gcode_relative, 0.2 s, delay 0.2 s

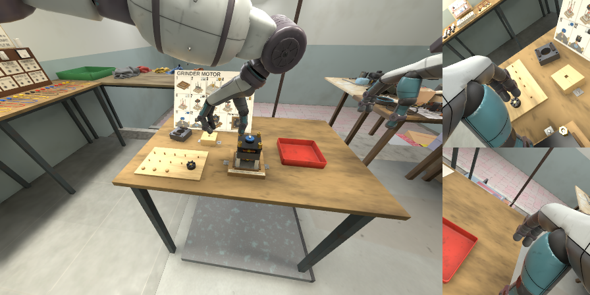R 727 -449 219, -1 0 -100, 100 -5 -1, 90, tips 22 3 153, 34 113 155, 9 113 154. L 679 24 176, 5 -4 -100, -15 -99 3, 78, tips 21 -7 153, 34 -104 155, 9 -107 154. Base. Head 4 38. Camera 265 7 419, 79 6 -61, 7 -100 0

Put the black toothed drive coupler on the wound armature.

T1 G91 G1 X0.0 Y0.0 Z0.0 A0.0 B0.0 C0.0 S90.2
T2 G91 G1 X-6.0 Y40.7 Z-21.7 A0.5 B0.8 C-3.1 S50.4
T2 M100 (thumb) 0.1 -5.6 -0.1
T2 M100 (index) 0.0 0.8 0.0
T2 M100 (middle) 0.0 0.8 0.1
